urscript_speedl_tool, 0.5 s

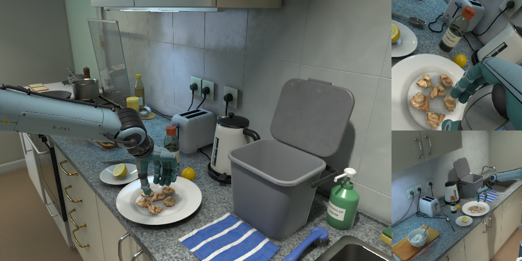R -125 492 780, 0 100 0, 41 0 91, 41, tips 18 26 148, 25 85 149, 5 85 149, -15 85 145, -33 88 130. Camera 599, 0 38 93, 100 0 0

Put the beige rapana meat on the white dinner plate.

speedl(in_tool([0.009, -0.019, -0.069, 0.00, 0.00, 0.00]), a=5)
rq_move(164)
set_thumb([0.000, 0.000, 0.000])
set_index([0.000, 0.000, 0.000])
set_middle([0.000, 0.000, 0.000])
set_ring([0.000, 0.000, 0.000])
set_little([0.000, 0.000, 0.000])
